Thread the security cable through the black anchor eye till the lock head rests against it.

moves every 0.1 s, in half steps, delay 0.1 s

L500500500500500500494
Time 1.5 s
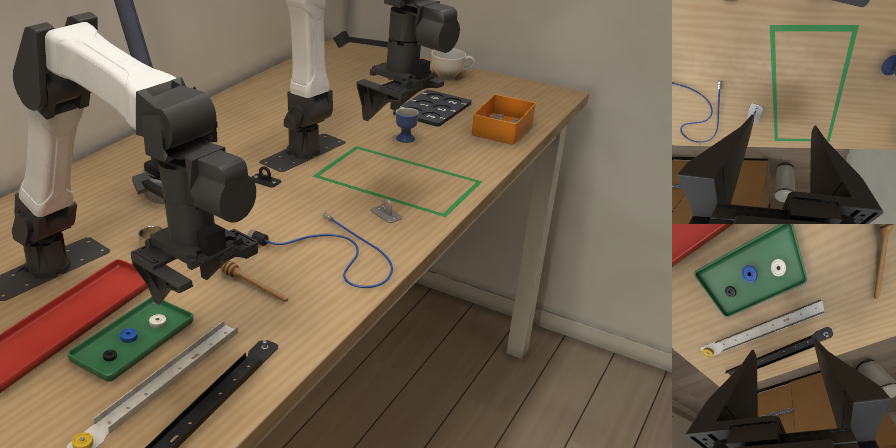C530 R452659481499600503567498575075 L523649611499600499566501576075

L497508486
L490522465502502501490
L483536436503504502500
L474548406505508503490
L469556384503508502500
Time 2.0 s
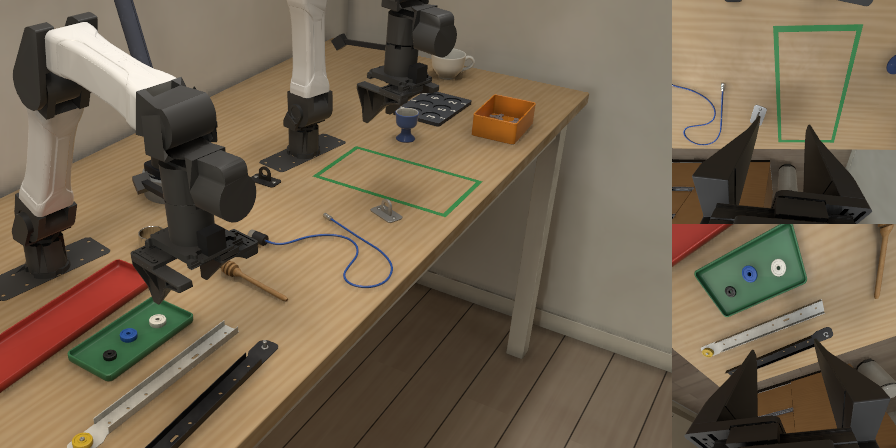C530 R452659481499600503567498575075 L521651607497600500568501573050

L468558371502508501490
L470554365498506499500
L469556362497506498489
L464562366497506501500
L459572370499506504500
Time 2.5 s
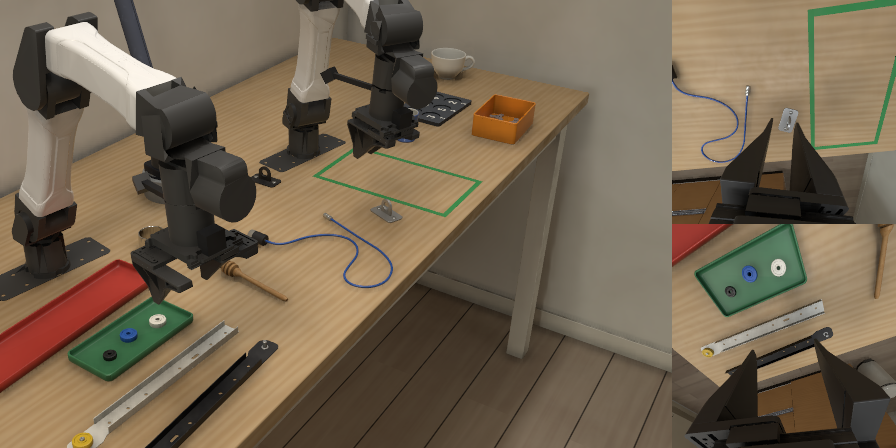C530 R452659481499600503567498575075 L514661588494600506575500566029

L457580390501504506500
L459590418503502507500
L464588445504498505500
L475574462
L484556473
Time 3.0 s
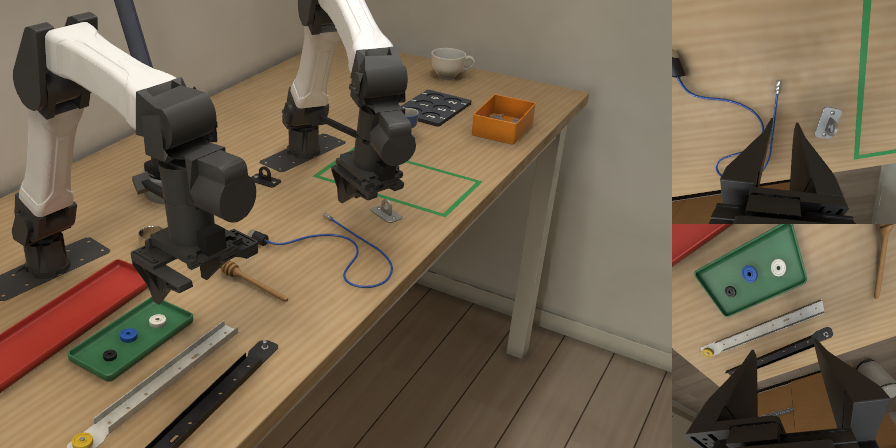C530 R452659481499600503567498575075 L508675573492599510578500562029

hold
hold
hold
L489520498
hold
hold
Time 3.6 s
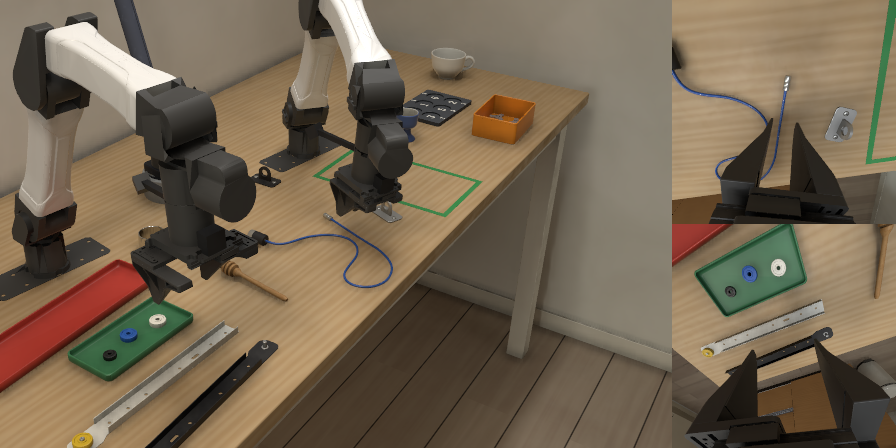C530 R452659481499600503567498575075 L507679570493599508577500563029

L494520494498490506500
L498522489496486507500
L499530490
L499542494497488508500
L498550499500490507500
L498556503503490507500
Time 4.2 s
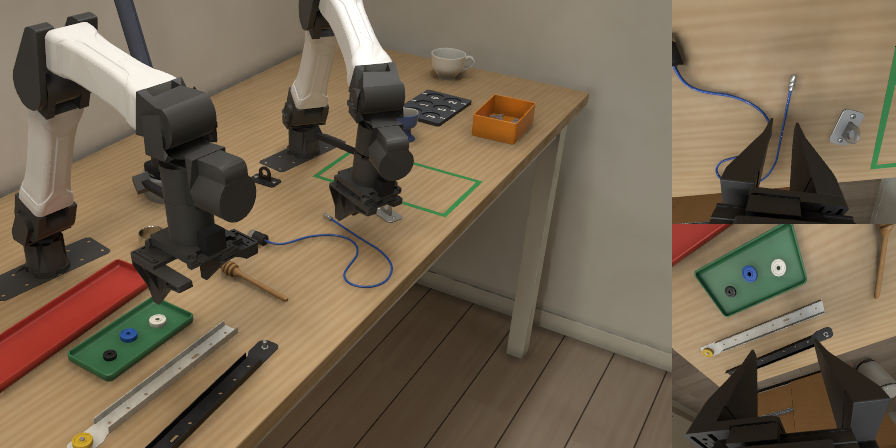C530 R452659481499600503567498575075 L507681569492599506575503566029

L499556502
L497550501504492505500
L498542499
L499534497
hold
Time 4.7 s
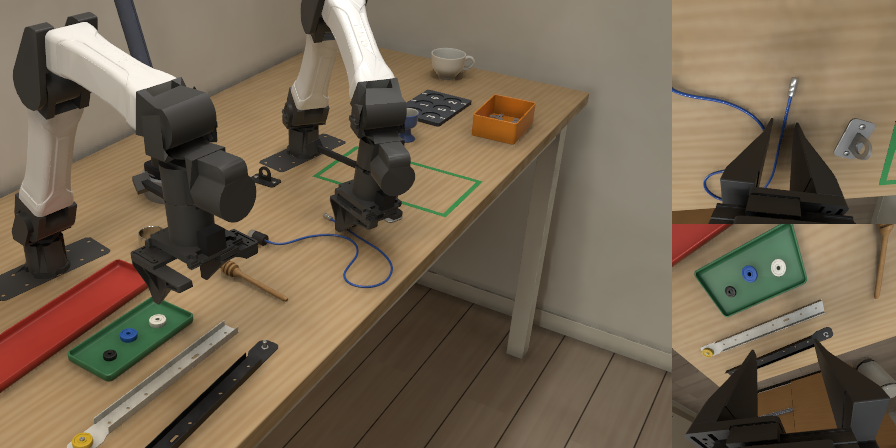C530 R452659481499600503567498575075 L507686570490599507574503567029

L500524500502494504472
hold
hold
hold
hold
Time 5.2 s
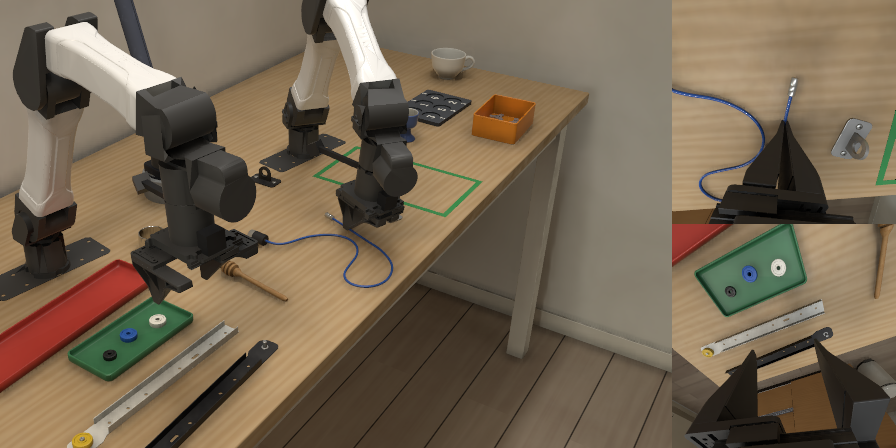C530 R452659481499600503567498575075 L508687570491599507573502568002

hold
R509502515498488496500 L487498513503502502500
R519504537497476493495 L478474526506510499500
R531508561498462489500 L467460536506520494500
R542506585497448486496 L452450543506532492500
R551502596496442481500 L438446550505542489500
R556502600495438478496 L429452556506548487500
R557506598497438479500 L428466558506550487500
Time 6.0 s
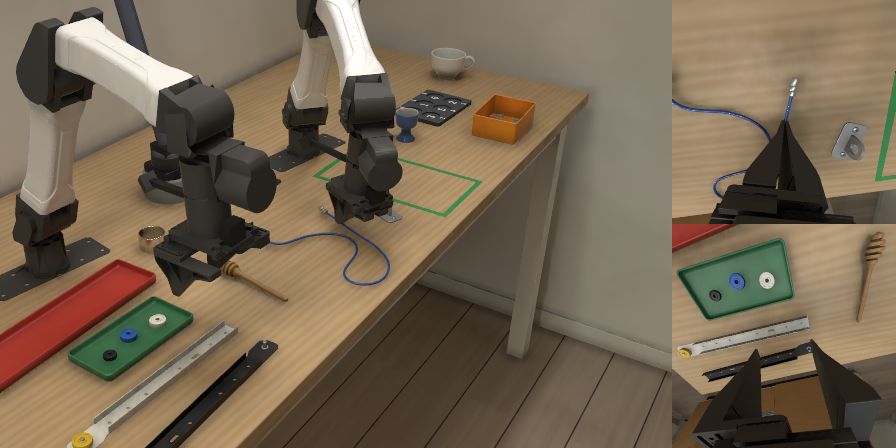C530 R456662491500600503552497586066 L503683573494599509579499561002

R557514598499438480497 L429480556505550484500
R559516596502438479500 L429486556505550484500
R560518597503438481496 L429488556503550485500
R561514596504438479500 L430488555501550484500
R566510596504438479497 L431488553498548484500
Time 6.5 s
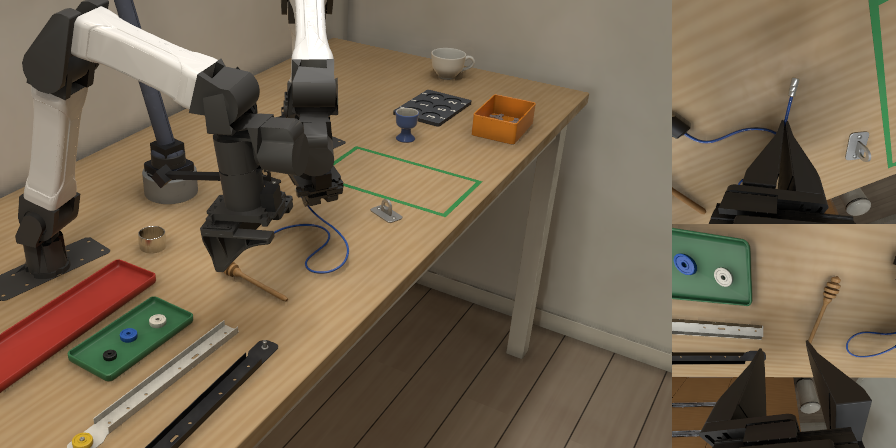C530 R464665509505600504519495598055 L488680581503599513593492536002

R566512596506438480500 L434492545496548485500
R565518598508438481496 L437496537493544486500
R562520599510436485500 L442502533492540487500
R563524597512436486497 L450508529491534489500
R564526595512436486500 L458510523491528492500
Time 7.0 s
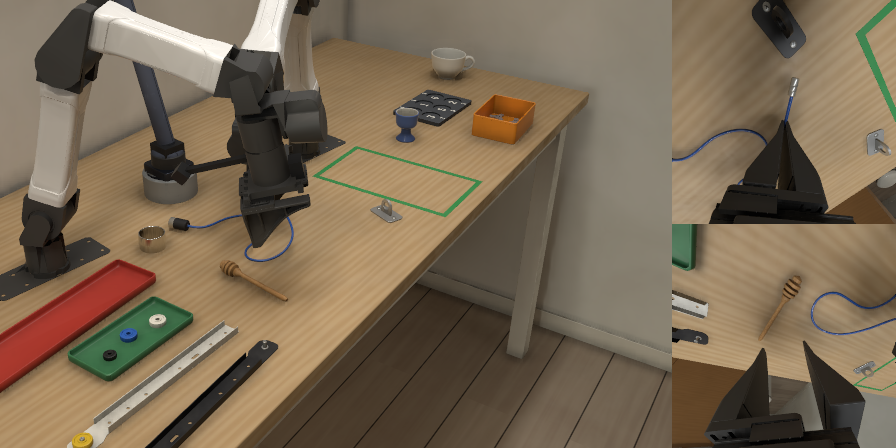C530 R473666526512599510483493598048 L475679590513598511599486508002

R566524592513438484500 L470508516491520492500
R563524590510452485500 L481504507
R557532584509466489500
R540544567503480495500
R522552546499490502500
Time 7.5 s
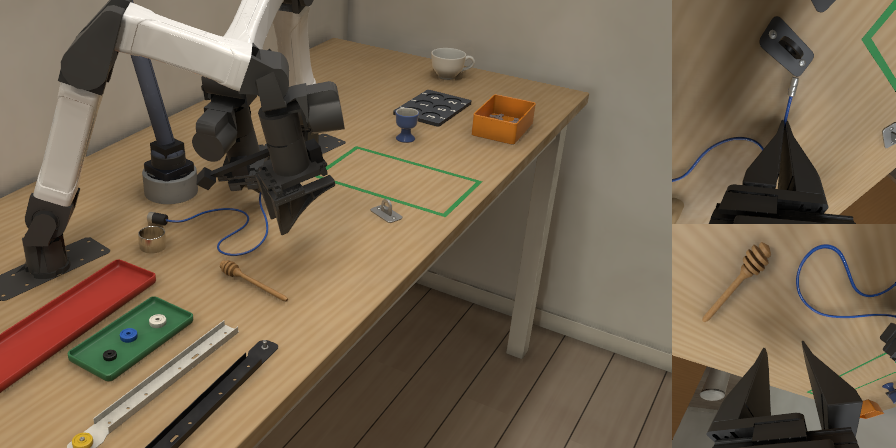C530 R481670542513598518454490588045 L468681594518598508598482494002

R511546527
R507534512496500502500
hold
R499522502
hold
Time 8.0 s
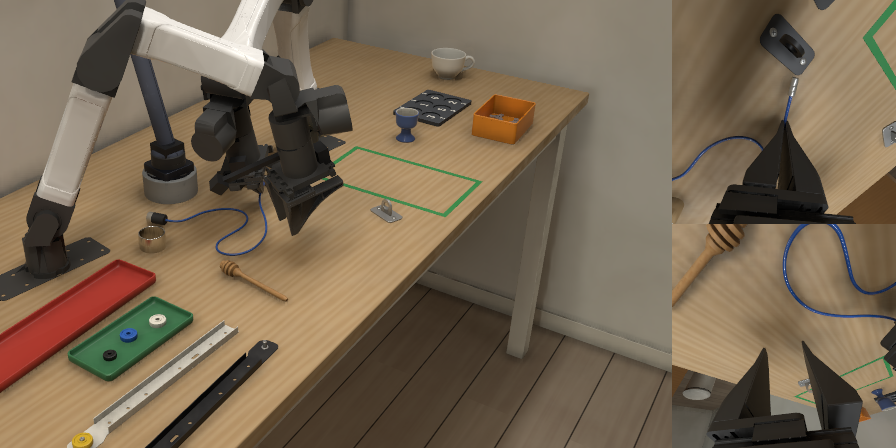C530 R484675548513597519449490585045 L468681593519598508598481494002

hold
R490514508503490499497
R482508512507478493496
R471510515509466489500
R465506517513456484500
R467498521515450481500
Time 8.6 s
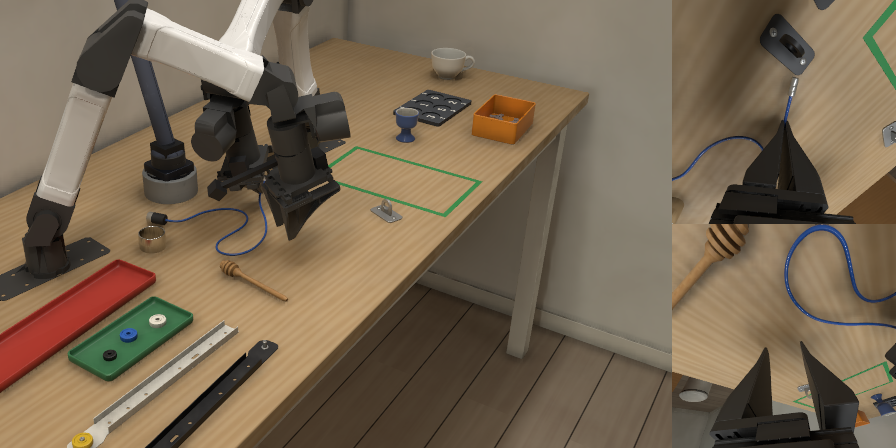C530 R481678548510597520446489584041 L468681593519598508598481494002

R471498522515446477497
R474508521515446477500
R475522520513450480500
R476542518512460486500
R485556516510472492500
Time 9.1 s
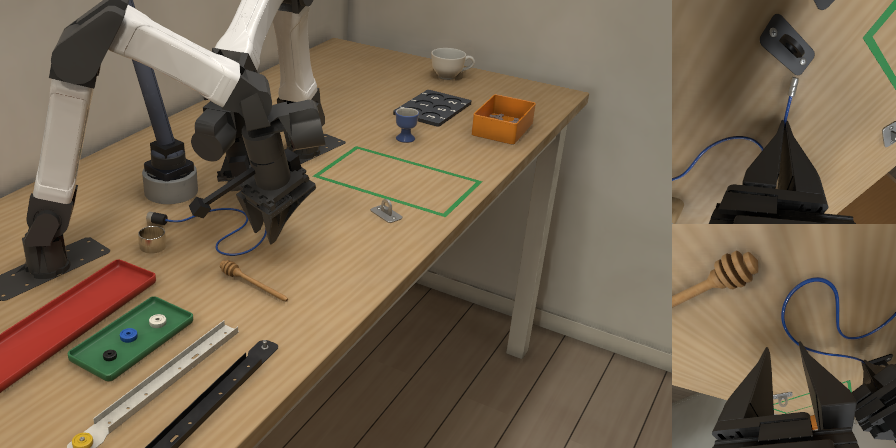C530 R473681549509596528427487567038 L468681593519598508598481494002

R492554516508484496500
R498544513508492496500
R501536513507496497462
hold
hold
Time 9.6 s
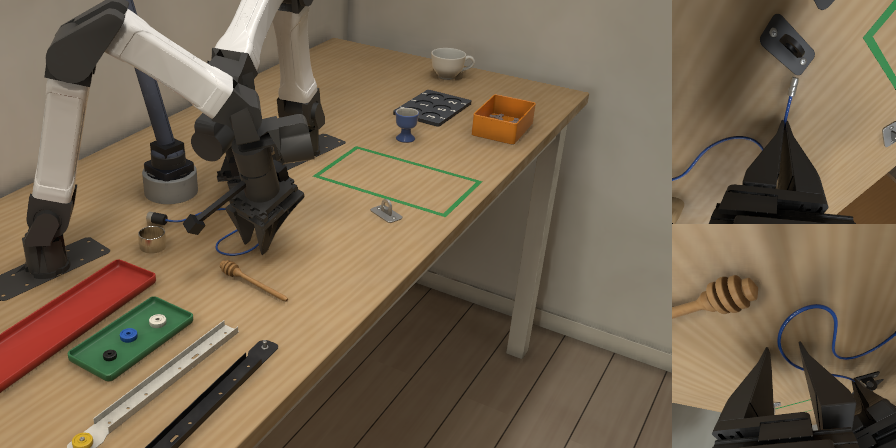C530 R470686549508595530422488561034 L468681593519598507598481494002

hold
hold
hold
R485510523510492507500 L493494510499506502500
R487490520509488504500 L490494512499514502500
R483484529511480505500 L482494519497524501500
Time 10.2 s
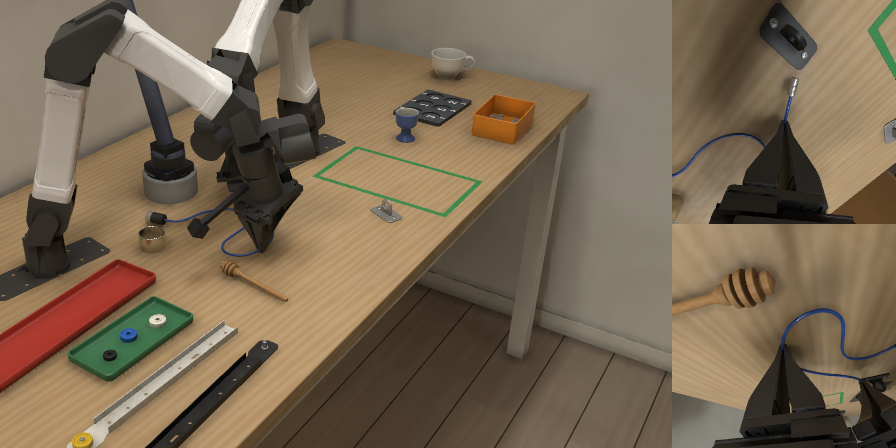C530 R472687547512595528421492561002 L468681592519598505598481494002

R475482541516472508500 L480492527497534501500
R473484552519466510500 L476492532496540499500
R476488554519464510500 L477492528493542500500
R483490551519464508500 L478492522491540499500
R486494546517468507500 L482494517489536498500
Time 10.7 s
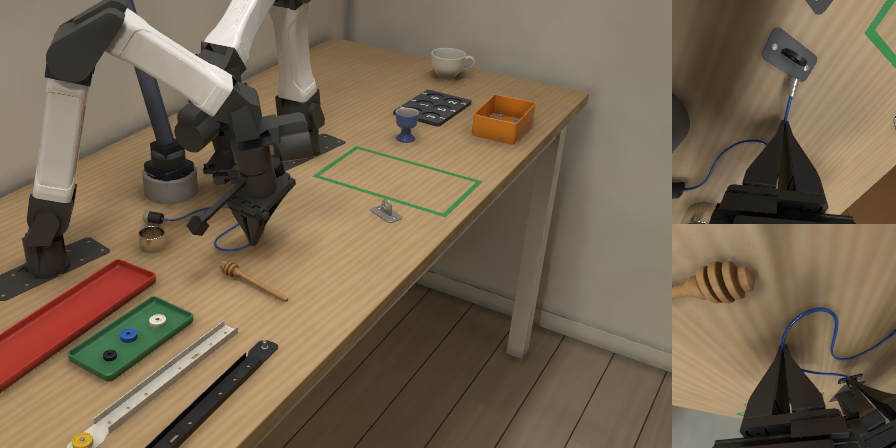C530 R468685552504594535415485550002 L464681597520598501596481478002

R488500540514472507500 L485496509491530499500
R489502531513478506500 L488496504490522501500
R493500524 L493498496490516501500
R498500521509488504500 L496498492
hold
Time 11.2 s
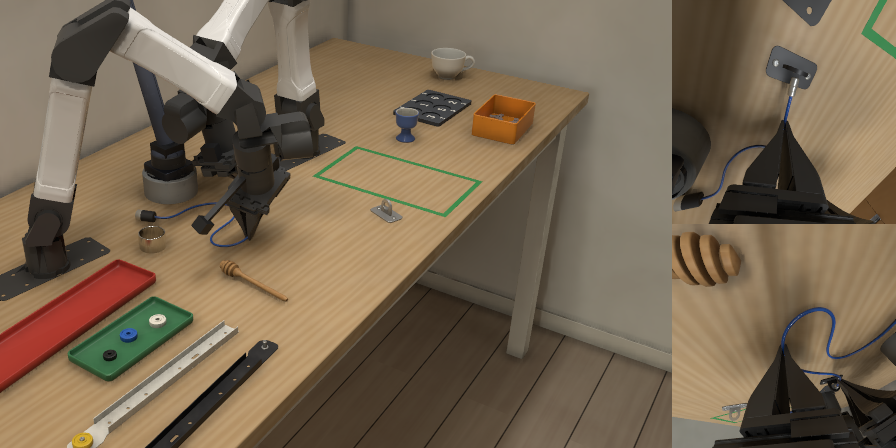C530 R466685556497592539410481539002 L462680600521598498592480466002

hold
hold
hold
L503500492493506500500
L505502496
L505502496494506498500
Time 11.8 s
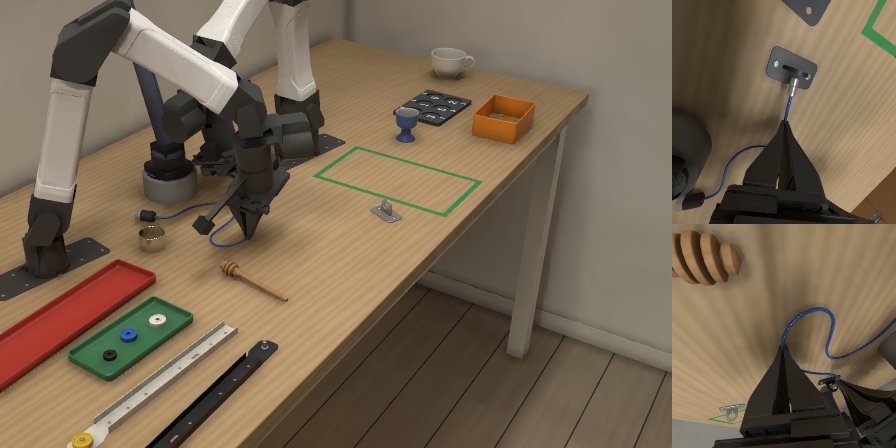C530 R466685556496592539410480538002 L462680600521598498592480466002

hold
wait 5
R506498513504496501500 L503500495494506501500
R508498513503496499500 L506502499496506499500
R512498522503492499500 L509502508496502499500
R515498532506490499500 L511502517494498498500
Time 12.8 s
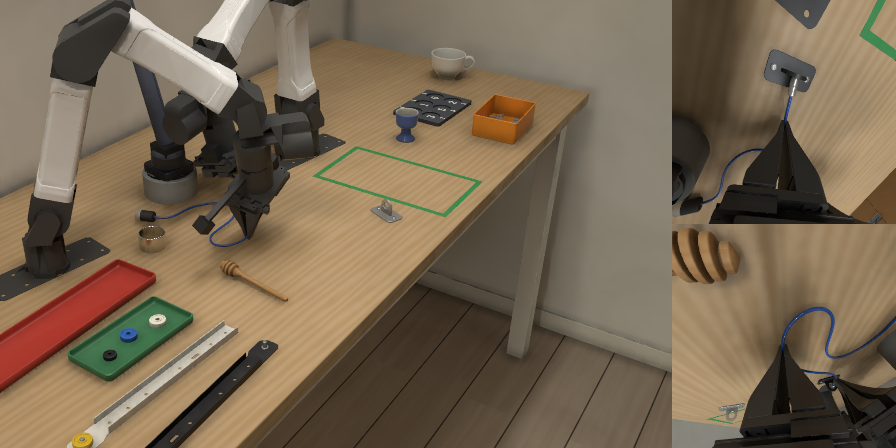C530 R466685556496592540410480538002 L463681601522598498591479465002

R516500544506486502500 L514500526493496500500
R514504555509484504500 L515500532490494501500
R514504559511482505500 L516500534489494502500
R512504561512482503500 L514502533487494501500
R511502555512484503500 L510504528487494501500
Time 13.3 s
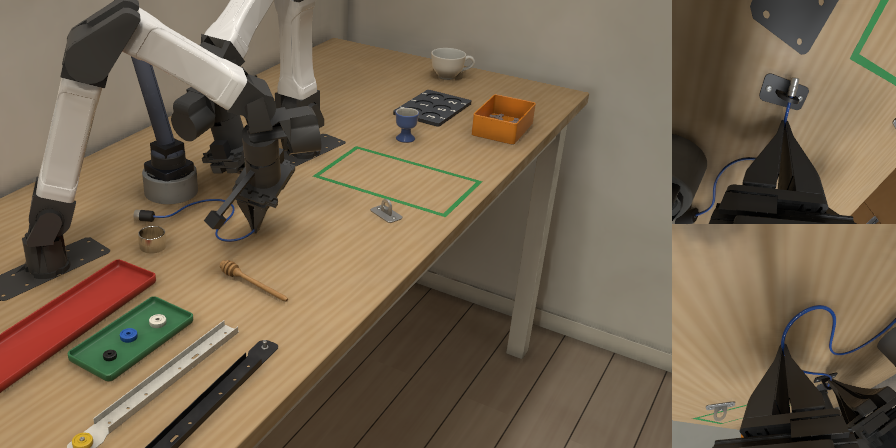C530 R469685562494591540407480532002 L466682607522597499592478467002

R510502550511486502500 L507504519
R508502539 L503504509
R505502529 L501502498489496502500
hold
hold
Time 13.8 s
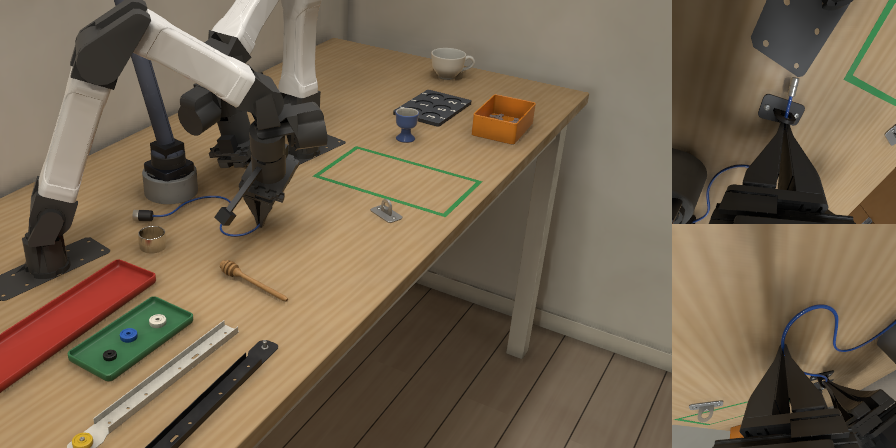C530 R470685567492591541406479527002 L467682612522597498592478469002

R500500522508494503500
hold
R501502520
hold
L496502488490500501540
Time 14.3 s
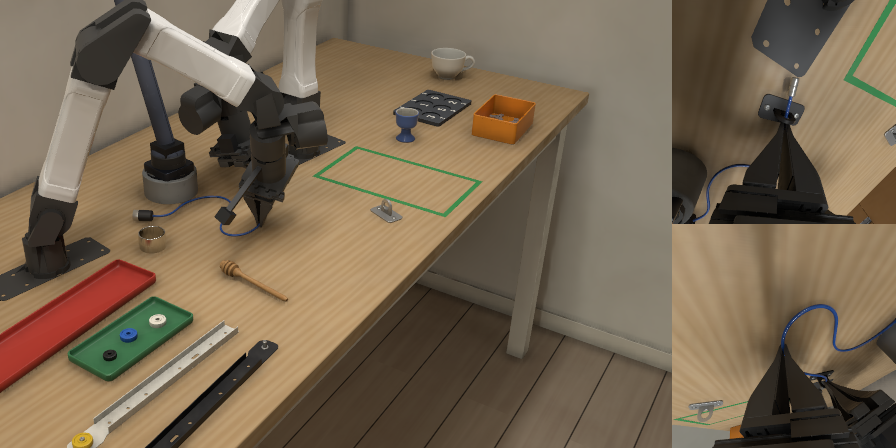C530 R470685567492591541406479527002 L467682612522597498593478469002

L496502488490500501540
L497502491492500502540
R501502517 L499502494493500500521
L499500494
hold
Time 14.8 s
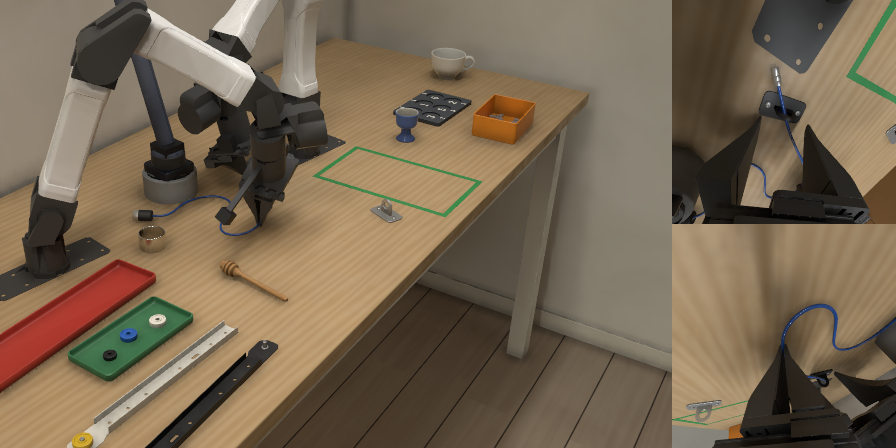C530 R470684567491590542406479526002 L467682611522598496593478469057

L500500500496498499500
R502500516505488503500 L506494521502490501500
R502498516505480503500 L511488545508480503500
R502500516501468503500 L516486563509472504500
R501506513496456502500 L517486576511466505500
R496508514495448504500 L516490573512466503500
R494508513495446504500 L514494559511470502500
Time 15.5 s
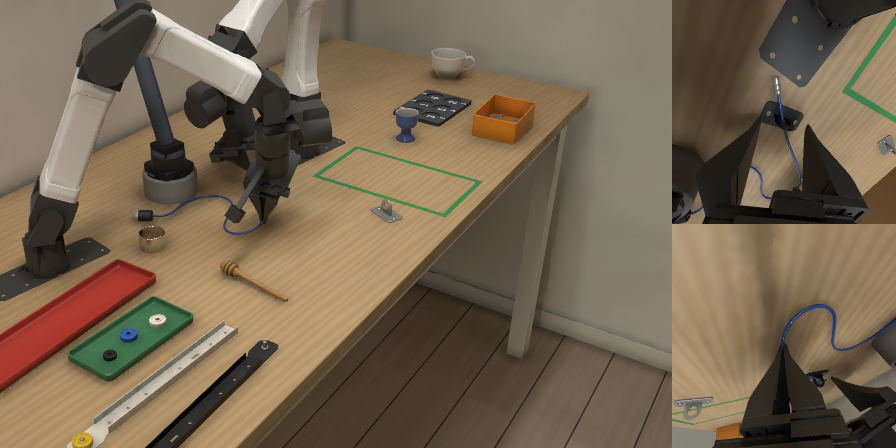C530 R472684569488590541403480516002 L468680617520598499596481478057

R494508508495450504500 L507498543
R494506506495458504500
R493506503498468503500 L505500522504488501500
hold
R494508501498484503500
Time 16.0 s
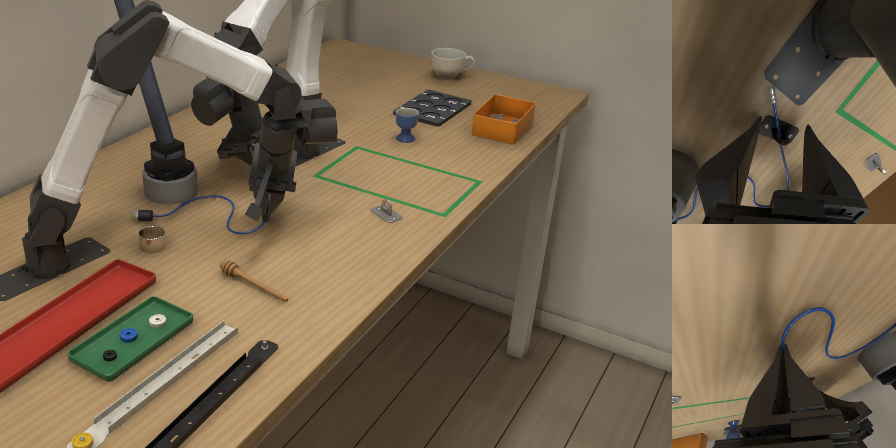C530 R472684571479591536402480495002 L469680622519598503597482486057

hold
hold
L504506508494512501497
L504512505486526503496
L503520507482536505500
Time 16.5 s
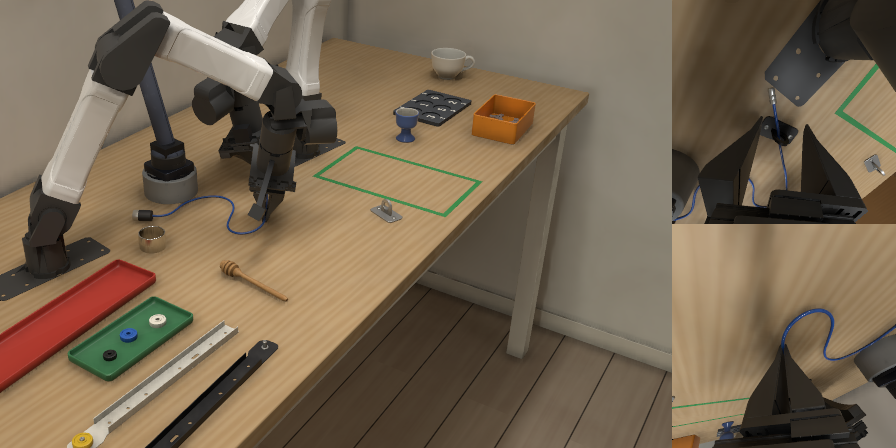C530 R471684571478591536402479492002 L469680622519598503597482486053

L501526503479538506500
L501526498482532505500
L502524494486522503460
L501518491489514502460
L502514494494510501469
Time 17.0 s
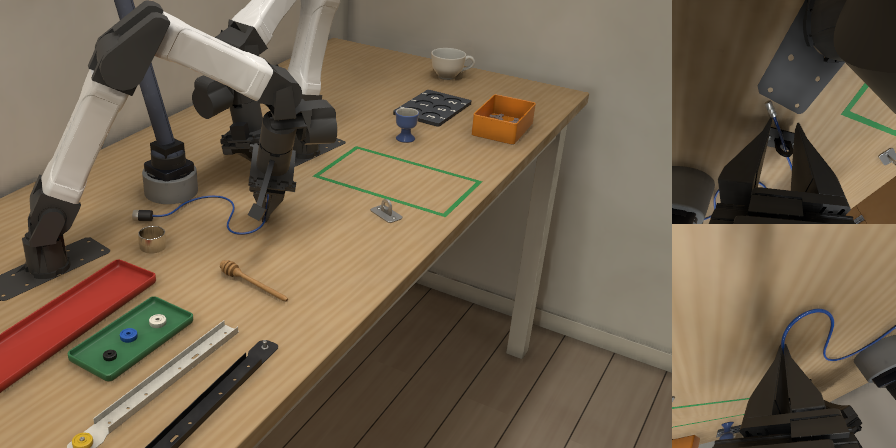C530 R471684570478591535402479492002 L469683623515599492595483472020

hold
hold
L501490496496504499500
L494474491494500501540
L492472490493500503540
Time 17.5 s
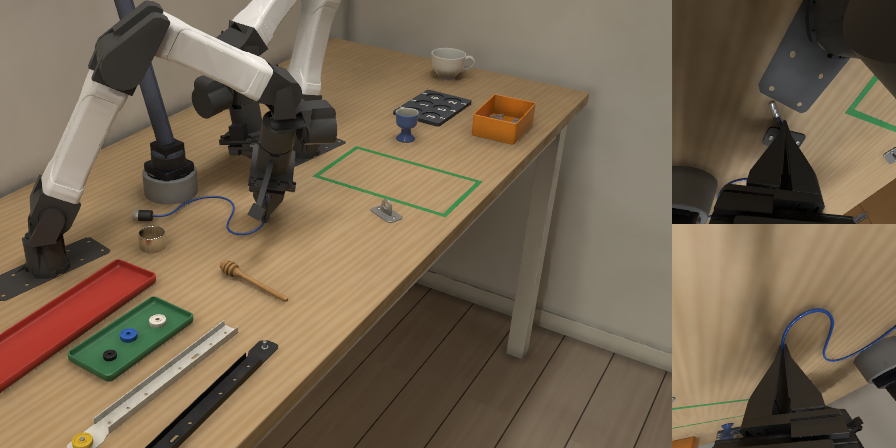C530 R471684570478591535402479492002 L469684623514599491594484471000

L489472491493500503536
hold
hold
hold
hold
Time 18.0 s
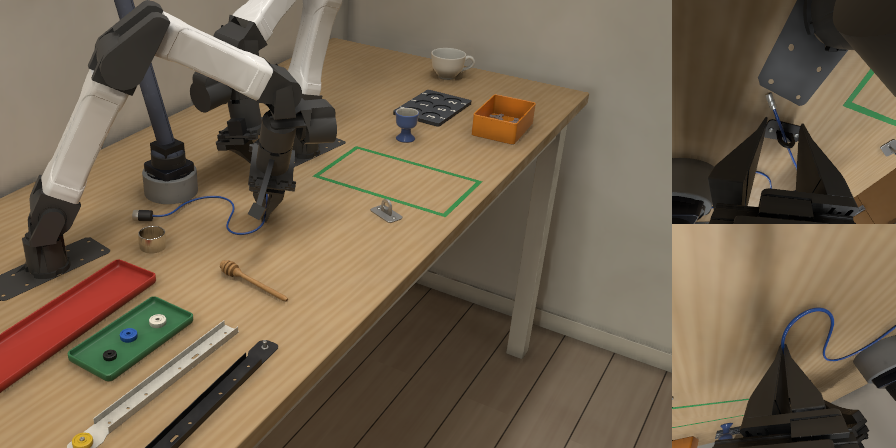C530 R471684570478591535402479492002 L468682622515598489594483470042

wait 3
R499508502484496502500 L496508502504498498503
R501508503470496502500 L501524506507498493500
R501510503458494501500 L502532508510498492500
R498514503453494502500 L503534507510498492500
R494514498460496502500 L501526506506498494500
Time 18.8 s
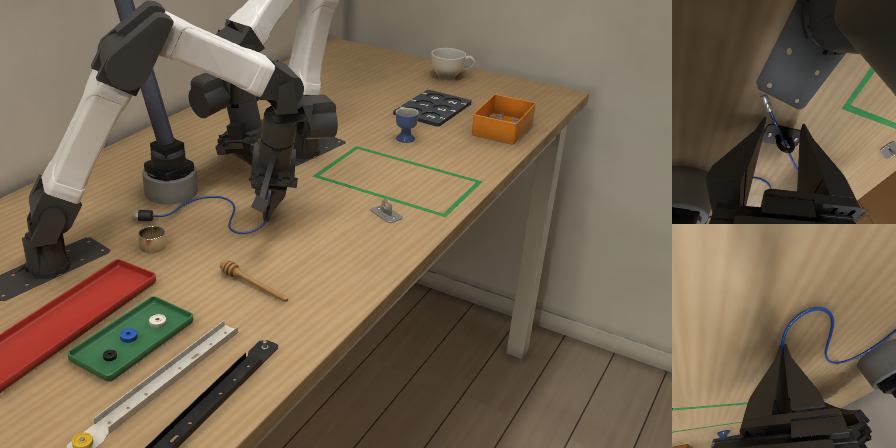C530 R472684572479594526402481491002 L469684623518598492593481470045

hold
hold
hold
hold
hold
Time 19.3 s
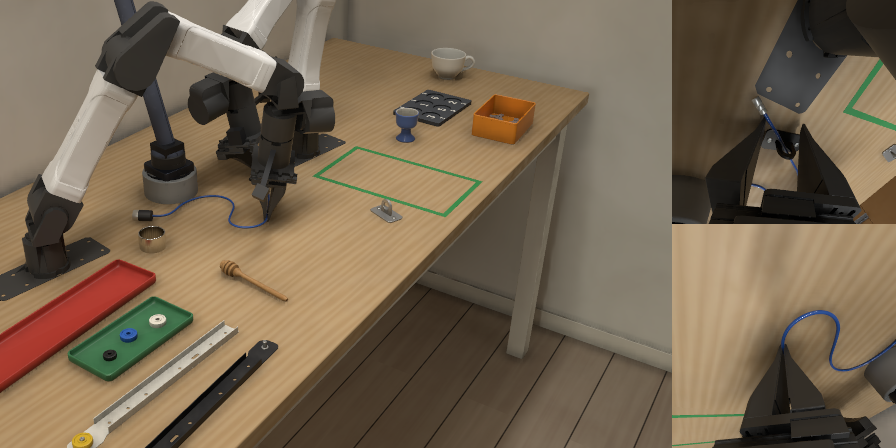C530 R472685572480597514402481491002 L469685623519598494593480469045

hold
L499512502500498500481
L499514502500498500460
L499514502500498500460
L502512501499500497479
R496508499 L494512506503500502500
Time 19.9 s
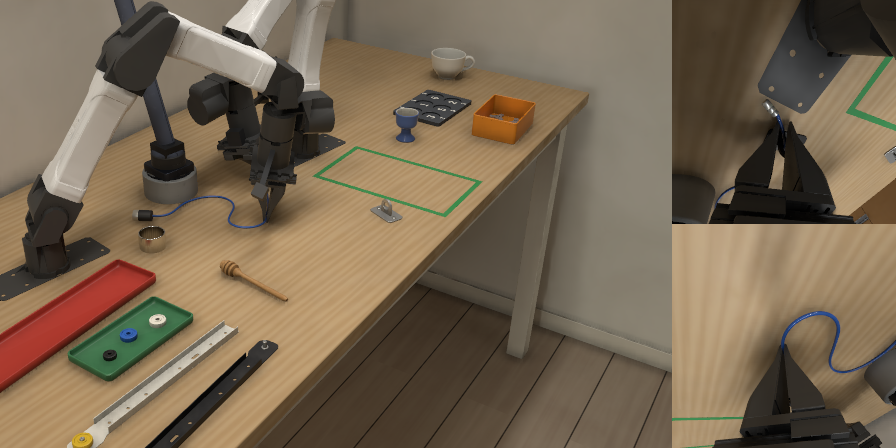C530 R472685571479597513402480492002 L470685623520598493593478470003

hold
hold
R496508499497502505532
hold
hold
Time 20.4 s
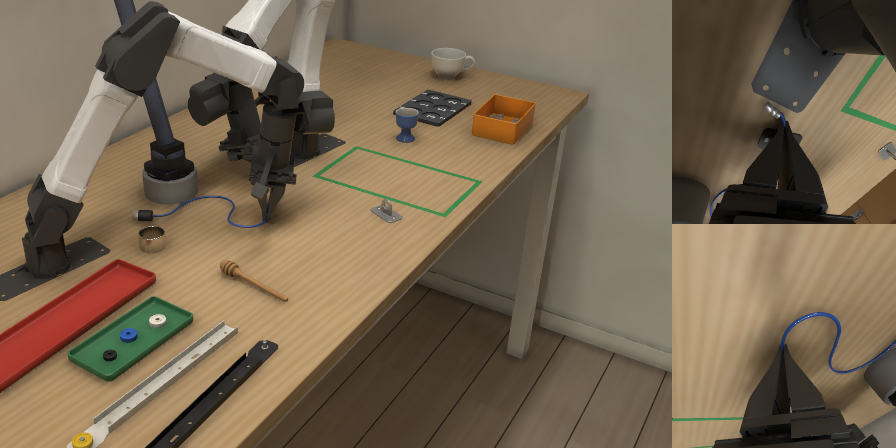C530 R472685571479597512402480492009 L470685622521598492593478470002

hold
R509506501498500499500 L494508506
R516476498501500496500 L496492499506498502500
R518440491501500491500 L501470496510496499500
R509412468501508491500 L507448493516492498500
R495394439499516490500 L513430494523490498500
